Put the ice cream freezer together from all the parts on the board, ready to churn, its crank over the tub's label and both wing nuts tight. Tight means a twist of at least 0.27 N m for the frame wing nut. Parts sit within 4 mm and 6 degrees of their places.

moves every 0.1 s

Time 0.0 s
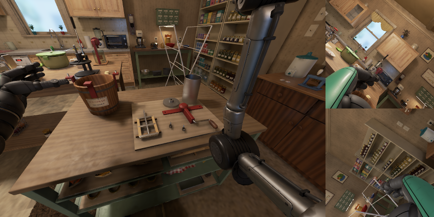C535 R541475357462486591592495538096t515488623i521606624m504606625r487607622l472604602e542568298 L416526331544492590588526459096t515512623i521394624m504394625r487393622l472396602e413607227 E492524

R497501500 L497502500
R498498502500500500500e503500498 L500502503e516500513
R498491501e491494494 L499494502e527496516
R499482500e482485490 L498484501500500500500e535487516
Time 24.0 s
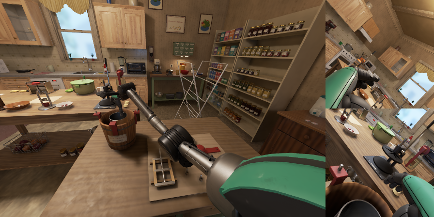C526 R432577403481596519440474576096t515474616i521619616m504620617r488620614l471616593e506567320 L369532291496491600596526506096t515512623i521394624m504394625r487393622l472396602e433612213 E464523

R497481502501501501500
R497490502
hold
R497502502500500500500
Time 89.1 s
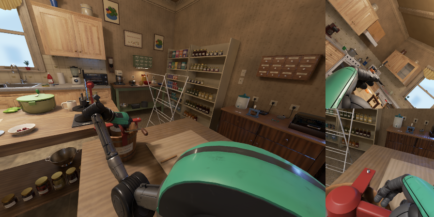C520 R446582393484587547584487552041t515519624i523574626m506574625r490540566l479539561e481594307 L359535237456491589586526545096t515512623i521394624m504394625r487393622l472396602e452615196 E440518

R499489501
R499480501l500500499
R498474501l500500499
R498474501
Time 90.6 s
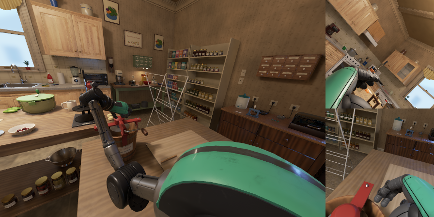C520 R446568393484587547584487552041t515519624i523574626m506574625r490540567l479539560e476587311 L359535237456491589586526545096t515512623i521394624m504394625r487393622l472396602e452615196 E440518

hold
hold
R505498501499496499500t500505500i500495500m500495500
R513496502499491498500t501509499i500495499m500496499r500500499l500500499
R524497502499487496500t500502500i500498500m500499500
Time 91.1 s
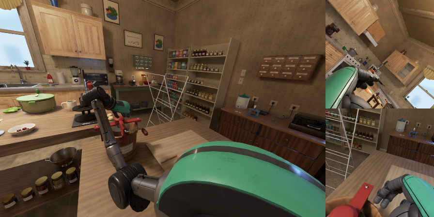C520 R449567393482587546581486557033t515523624i523570625m506571625r490540566l479539560e478589311 L359535237456491589586526545096t515512623i521394624m504394625r487393622l472396602e452615196 E440518

R532499501499484495500t500504500i500497500m500498500
R537500502498483495500t501514496i499492498m500492498r500501498l500500498
R539500502498482495500t500502500i500499500m500499500r500501500l500500501
R539499502498482495500t500496501m500501501r500500501l500500501e524512510
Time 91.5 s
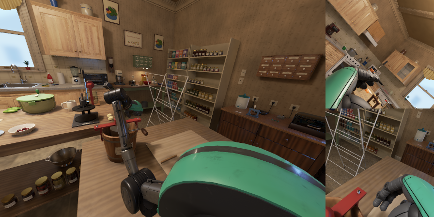C520 R463566393478590539564483575018t516533622i523565624m506566624r490540565l479539558e486596312 L359535237456491589586526545096t515512623i521394624m504394625r487393622l472396602e452615196 E440518

R539499501499481495500
R539500502498481494500
R539500502498482494500
R538502501498482494500
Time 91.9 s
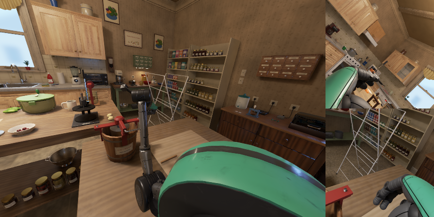C520 R480565393476592530540481590029t515525624i523569625m506569625r490540566l478539560e496600315 L359535237456491589586526545096t515512623i521394624m504394625r487393622l472396602e452615196 E440518

R537505501499482494500
R535510502499482494500
R534513502500482494500
R533517501500482494500
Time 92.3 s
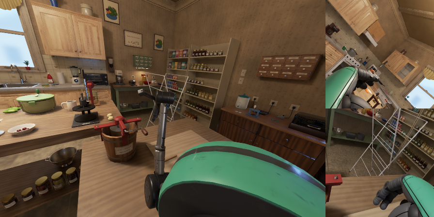C520 R495568393476595522513480597029t515525625i523569625m506569625r490540566l478539560e503602317 L359535237456491589586526545096t515512623i521394624m504394625r487393622l472396602e452615196 E440518

R533521501500482494500
R532524501500482494500
R531524501501481494500
R530524501501481494500
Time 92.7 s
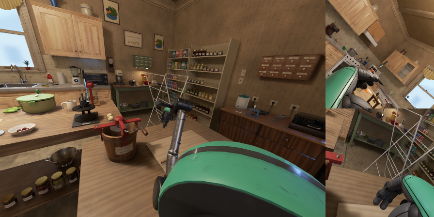C520 R509577392479596517485480597029t515525625i523569625m506569625r490540566l478539560e510606315 L359535237456491589586526545096t515512623i521394624m504394625r487393622l472396602e452615196 E440518

R530525501501482494500
R531525501501482494500
R531525501501482493500
R531525501501482493500
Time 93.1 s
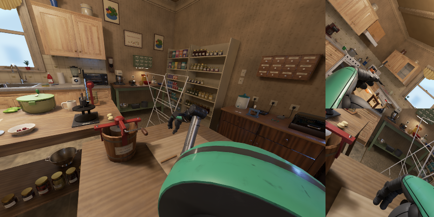C520 R522586392483598514459481589029t515525625i523569625m506569625r490540566l478539560e519608315 L359535237456491589586526545096t515512623i521394624m504394625r487393622l472396602e452615196 E440518

R531525501500482494500e533499503
R531524501500482494500e543499500
R531524501501482494500e550499496
R531525501501482494500e551497494
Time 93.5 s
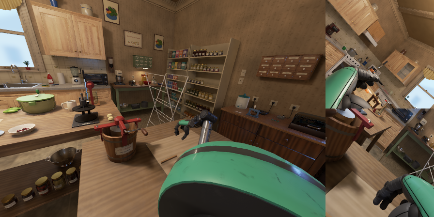C520 R535596392489599511435485575029t515525625i523569625m506569625r490540566l478539560e534608313 L359536237456491589586526545096t515512623i521394624m504394625r487393622l472396602e452615196 E440518

R531525501501482494500e550493493
R530524501501482494500e549489492
R530524500501482494500e547486491
R531525500501482494500e545483492
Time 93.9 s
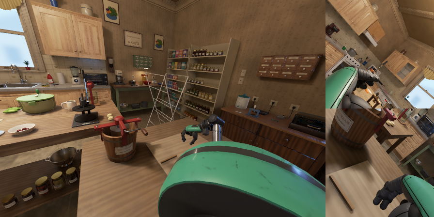C520 R549606392495599510417491555029t515525625i523569625m506569625r490540566l478539560e554605309 L359535237456491589586526545096t515512623i521394624m504394625r487393622l472396602e452615196 E440518

R531525500501481494500e542480493
R531525501501481494500e536479496
R531524501501482494500e526480500
R530525500500483494500
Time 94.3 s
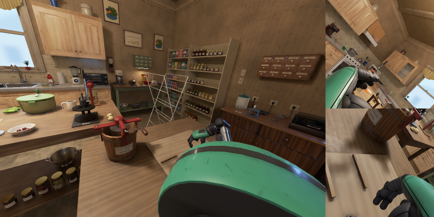C520 R562616392501599510405498531029t515525625i523569625m506569625r490540566l478539560e567597308 L359535237456491589586526545096t515512623i521394624m504394625r487393622l472396602e452615196 E440518

R529526500500484495500
R525529501497488497500
R521530502494493500500
R515527502493496502500
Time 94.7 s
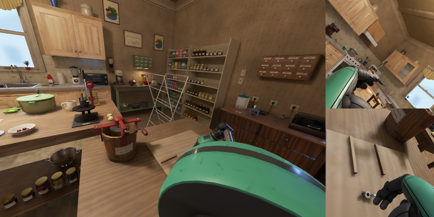C520 R572625392503600508401502514029t515525625i523569625m506569625r490540566l478539560e571591312 L359535237456491589586526545096t515512623i521394624m504394625r487393622l472396602e452615196 E440518

R511523502493499502500
R505514501496500501500
hold
hold
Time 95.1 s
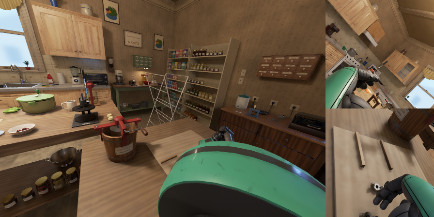C520 R576633391500600500401500512029t515525625i523569625m506569625r490540566l478539560e570588316 L359535237456491589586526545096t515512623i521394624m504394625r487393622l472396602e452615196 E440518

hold
hold
hold
R499507501499499500500
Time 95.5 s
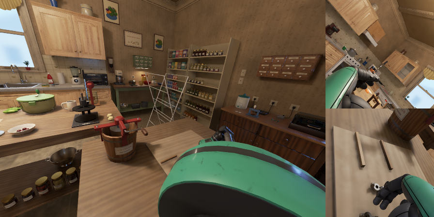C520 R576633392500600500401500512029t515525625i523569625m506569625r490540566l478539560e570588316 L359535237456491589586526545096t515512623i521394624m504394625r487393622l472396602e452615196 E440518

R499513501
R499515502500499500500
R499514502
R499513501
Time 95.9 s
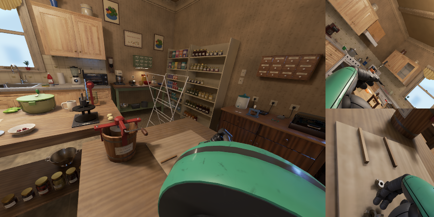C520 R576638392500600500401500511029t515525625i523569625m506569625r490540566l478539560e570588318 L359535237456491589586526545096t515512623i521394624m504394625r487393622l472396602e452615196 E440518

R499512501
R499508500
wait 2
R500503501
hold
Rt500499500
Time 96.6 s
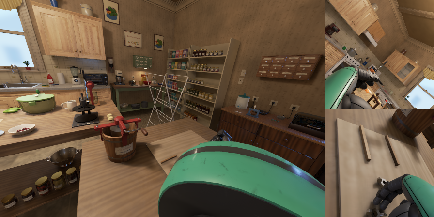C520 R576640392500600500401500511030t515525624i523569625m506569625r490540566l478539560e569588318 L359536237456491589586526545096t515512623i521394624m504394625r487393622l472396602e452615196 E440518

Rt500503500i500497500m500497500
Rt500505500i500495500m500495500
Rm500494500
R499503501t500506500i500495500m500494500
Rt500506500i500495500m500494500
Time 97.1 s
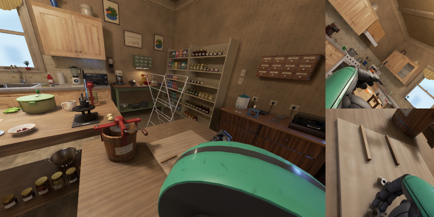C520 R576640392500600500401500511022t515526625i523563625m506563626r490540566l478539560e569588318 L359535237456491589586526545096t515512623i521394624m504394625r487393622l472396602e452615196 E440518

Rt500507500i500495500m500494500
Rt500509499i500495500m500494500
Rt500510499i500495500m500494500
Rt500506499i500494500m500494500
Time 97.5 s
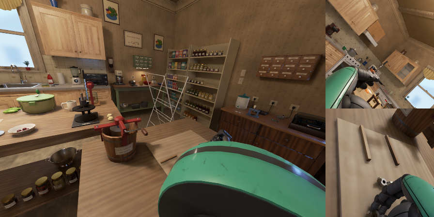C520 R576640392501600500401501511013t515529626i524558626m506556626r490540566l478539560e569588318 L359535237456491589586526545096t515512623i521394624m504394625r487393622l472396602e452615196 E440518

Rt500508498i500498499m500498499
Rt501513496i499497498m500497497r500500498l501500498
Rt501518495i499496498m500496497r500500497
Rl501500497
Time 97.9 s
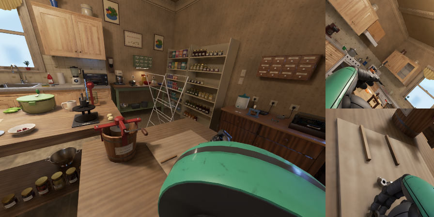C520 R576640392500600500401500511011t515530625i524557625m507555625r490540564l479539558e569588318 L359535237456491589586526545096t515512623i521394624m504394625r487393622l472396602e452615196 E440518

Ri499494498m499494497r500500497
Rr500500497l500500497
Rr500500497
hold
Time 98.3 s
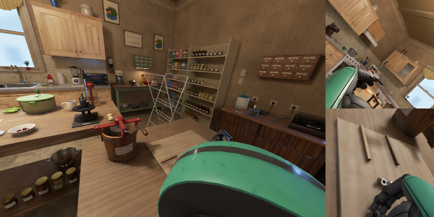C520 R576640392500600500401500511011t515531625i524557625m506555625r491540560l479539555e569588318 L359535237456491589586526545096t515512623i521394624m504394625r487393622l472396602e452615196 E440518

R498501501r500500497l500501498
R498491501
R497478502t501513496i499495498m500495498l500501498
R492469503501500500500t500511497i499496498m500496498r499501499l500501498
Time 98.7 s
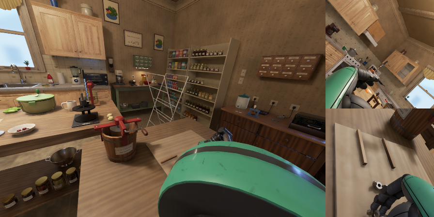C520 R575634392500600500401500511010t515531625i524557625m506556625r491540558l479541552e570588317 L359535237456491589586526545096t515512623i521394624m504394625r487393622l472396602e452615196 E440518

R484466504502501501500
R472467507503501501500t500512497m500495498r500501499l500501499e503502495
R461468511504502502500t501513496i498494498m500494497r500501499e503501496
R454468513504502502500t501514496m500493497e500501499
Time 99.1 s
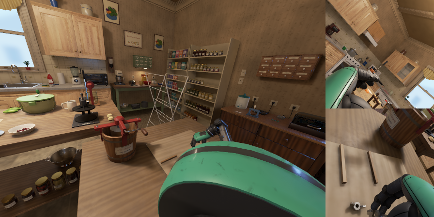C520 R563620396499600505401498513010t515532625i524558625m506556625r490541557l478542551e570589316 L359535237456491589586526545096t515512623i521394624m504394625r487393622l472396602e452615196 E440518

R452468512504502503500r500502499
R452468513505502503500i499493498
R452468513505502503500
R452468513505502503500
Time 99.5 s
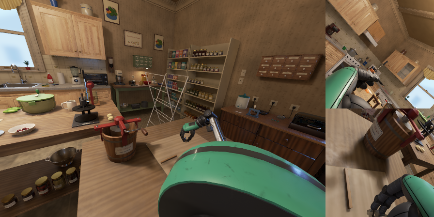C520 R543606401496599512401494515010t515532625i524557625m507556626r490543556l478542551e567590318 L359535237456491589586526545096t515512623i521394624m504394625r487393622l472396602e452615196 E440518

R452469512505503503500
R453468513505503503500
R453468513505502503500
R452468513506502503500
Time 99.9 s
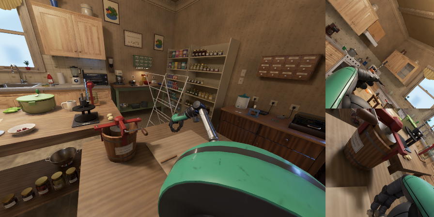C520 R524592406493598519402490518010t515532625i524557625m507556626r490543556l478542551e562588324 L359535237456491589586526545096t515512623i521394624m504394625r487393622l472396602e452615196 E440518

R452469512506502503500
R452468512505502503500
R452468513505502503500
R452469514505502503500
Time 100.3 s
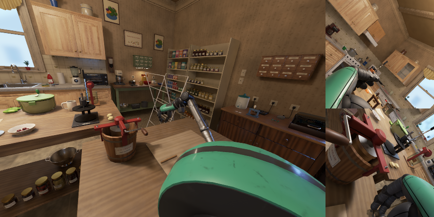C520 R505578412491596527403485520010t515532625i524557625m507556626r490543556l478542551e558581331 L359535237456491589586526545096t515512623i521394624m504394625r487393622l472396602e452615196 E440518

R451470514504502502500
R449475514502502502500
R448481514500502501500
R456490513498501501500
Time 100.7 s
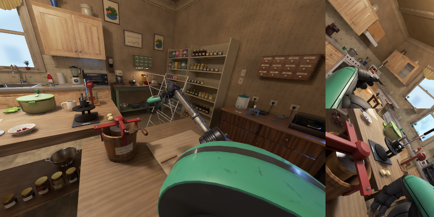C520 R485569417491596528404485523010t515532625i524557625m507556626r490543556l478542551e554567340 L359535237456491589586526545096t515512623i521394624m504394625r487393622l472396602e452615196 E440518

R467496511496501500500e489472512
R472500510495501500500e482484510
R473501510495501500500e475493510
R471503512494501499500e463501509
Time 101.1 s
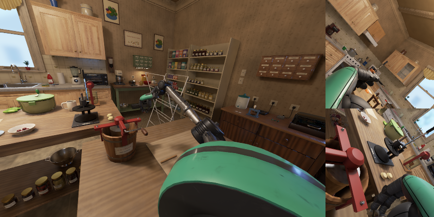C520 R474568420492598521404487525010t515532625i524557625m507556626r490543556l478542551e546559345 L359535237456491589586526545096t515512623i521394624m504394625r487393622l472396602e452615196 E440518

R468506513492501498500e451501509
R468508512491501497500t501513497e452494506
R476513508491501496500t501514496
R487516506491501496500
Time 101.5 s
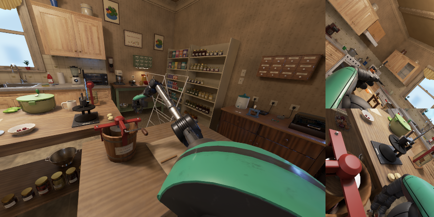C520 R464572423497600508404495528010t515532625i524557625m507556625r490543556l478542551e526558348 L359536237456491589586525545096t515512623i521394624m504394625r487393622l472396602e452615196 E440518

R495516505492501496500
R498513504493500497500
Rt501510497i499495498m499495497
R498503502
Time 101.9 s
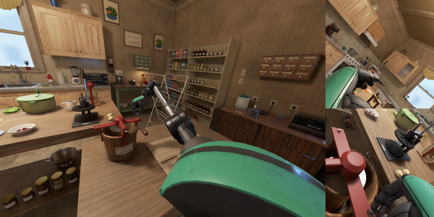C520 R463576423500600499404500528011t515531625i524557625m506556625r490543556l478542551e518554348 L359535237456491589586526545096t515512623i521394624m504394625r487393622l472396602e452615196 E440518

Rm499495498
Rt501511497
hold
hold
R499501503
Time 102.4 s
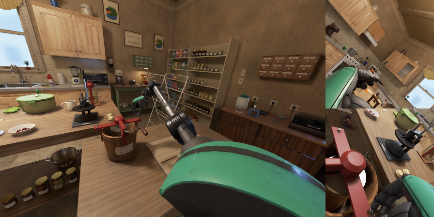C520 R463576423500600500404500528011t516531625i524557625m506556625r490543556l478542551e518555349 L359535237456491589586526545096t515512623i521394624m504394625r487393622l472396602e452615196 E440518

hold
hold
hold
R498502502
R499504502
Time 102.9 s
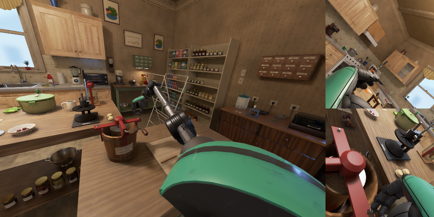C520 R463576423500600500404500528011t516531625i524557625m506556625r490543556l478542551e518554349 L359535237456491589586526545096t515512623i521394624m504394625r487393622l472396602e452615196 E440518

R500506501
R500507501501500500500
R500506500
R500506500
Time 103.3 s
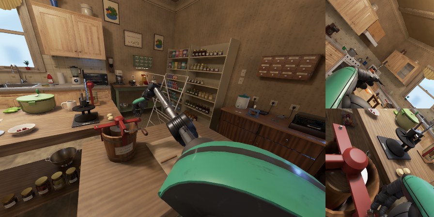C520 R464578423500600501404500528011t516531625i524557625m506556625r490543556l478542551e520557348 L359535237456491589586526545096t515512623i521394624m504394625r487393622l472396602e452615196 E440518

R500506501
R499506502
R498505503
R498504503
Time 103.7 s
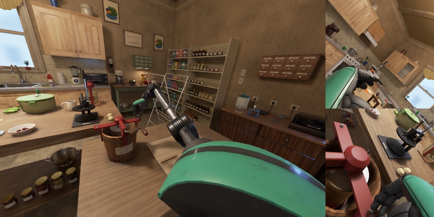C520 R464580423500600501404500528011t516531625i524557625m506556625r490543556l478542551e521558348 L359535237456491589586526545096t515512623i521394624m504394625r487393622l472396602e452615196 E440518

R498504503
R498504504
R497504504
R497504504t500510497
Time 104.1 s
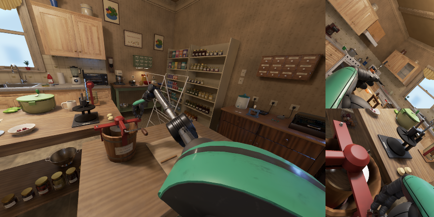C520 R464581424500600501404500528010t516532625i524557625m506556626r490543556l478542551e520558348 L359535237456491589586526545096t515512623i521394624m504394625r487393622l472396602e452615196 E440518

R497504503
R498504503
R498504503
R498505504
